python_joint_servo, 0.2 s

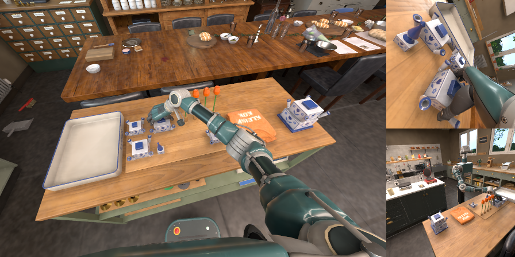R joints 52 8 -56 64 69 -60 -70, 615 128 52, 34 6 -94, -18 98 0, 96, tips 15 -10 124, 21 105 124, 4 103 125, -13 105 122, -28 103 103. Torso joints 770. Base. Camera 128 -7 641, 58 -4 -81, -7 -100 0
arm.servo_j([0.914, 0.131, -0.978, 1.122, 1.200, -1.045, -1.220])
arm.gripper.move(0.096)
arm.move_thumb(0.015, -0.010, 0.124)
arm.move_index(0.021, 0.105, 0.124)
arm.move_middle(0.004, 0.103, 0.125)
arm.move_ring(-0.013, 0.105, 0.122)
arm.move_little(-0.028, 0.103, 0.103)
torso.move(0.770)
base.move(0.000, 0.000, 0.000)

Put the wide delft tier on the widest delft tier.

arm.servo_j([0.913, 0.133, -0.978, 1.124, 1.198, -1.044, -1.220])
arm.move_thumb(0.015, -0.009, 0.123)
arm.move_index(0.021, 0.108, 0.123)
arm.move_middle(0.004, 0.097, 0.125)
arm.move_ring(-0.013, 0.101, 0.121)
arm.move_little(-0.028, 0.101, 0.104)
